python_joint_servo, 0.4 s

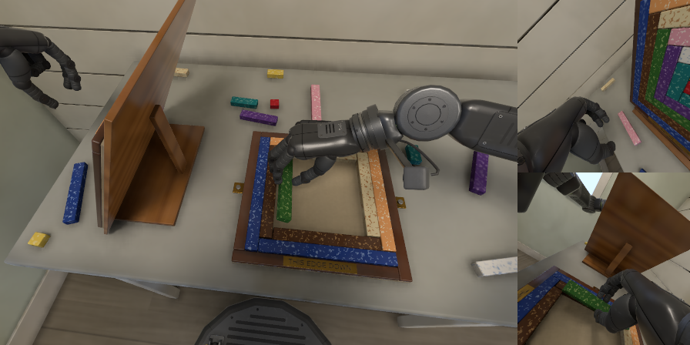R joints 96 48 -92 117 120 -37 -36, 395 -13 860, -9 34 -93, 5 94 34, 18, tips 15 30 124, 24 63 125, 6 64 125, -10 43 56, -22 41 51. L joints 66 81 -31 110 83 -79 16, 479 406 954, 1 0 -100, -98 17 -1, 34, tips 15 -22 125, 24 -72 126, 6 -72 126, -10 -40 66, -21 -38 59. Torso joints 174. Base. Head 6 47. Camera 157 10 1241, 54 7 -84, 10 -99 -2
right.servo_j([1.674, 0.838, -1.610, 2.034, 2.101, -0.646, -0.634])
right.gripper.move(0.018)
right.move_thumb(0.015, 0.030, 0.124)
right.move_index(0.024, 0.063, 0.125)
right.move_middle(0.006, 0.064, 0.125)
right.move_ring(-0.010, 0.043, 0.056)
right.move_little(-0.022, 0.041, 0.051)
left.servo_j([1.144, 1.406, -0.546, 1.915, 1.444, -1.376, 0.274])
left.gripper.move(0.034)
left.move_thumb(0.015, -0.022, 0.125)
left.move_index(0.024, -0.072, 0.126)
left.move_middle(0.006, -0.072, 0.126)
left.move_ring(-0.010, -0.040, 0.066)
left.move_little(-0.021, -0.038, 0.059)
torso.move(0.174)
base.move(0.000, 0.000, 0.000)
head.move(0.106, 0.821)

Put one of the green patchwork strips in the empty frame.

right.servo_j([1.637, 0.832, -1.640, 2.020, 2.080, -0.610, -0.666])
right.gripper.move(0.003)
right.move_thumb(0.016, 0.042, 0.121)
right.move_index(0.023, 0.057, 0.123)
right.move_middle(0.006, 0.059, 0.123)
right.move_ring(-0.010, 0.044, 0.055)
right.move_little(-0.021, 0.041, 0.051)
left.servo_j([1.143, 1.406, -0.547, 1.915, 1.444, -1.374, 0.273])
left.move_little(-0.021, -0.039, 0.059)
